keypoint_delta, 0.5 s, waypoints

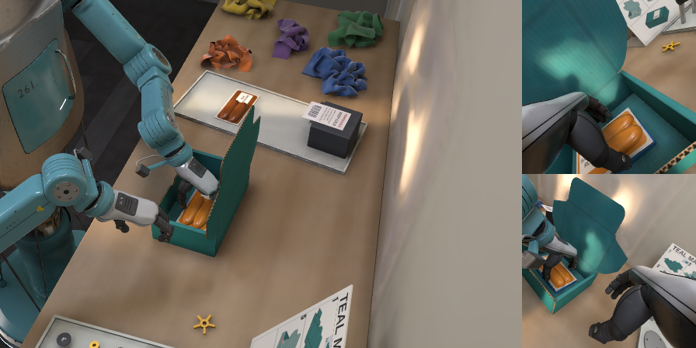R -171 877 677, 2 98 21, 100 0 -9, 59, tips 15 9 124, 21 84 126, 4 84 125. L -71 989 830, -2 100 -5, -95 0 30, 72, tips 15 -3 125, 21 -90 125, 4 -90 125. Base. Camera 1883, 5 72 69, 100 -7 0

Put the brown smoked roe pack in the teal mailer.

R500500500496500500505500500t500500500i500500500m500500500 L505437531505499498496499501t500500500i500500500m500500501
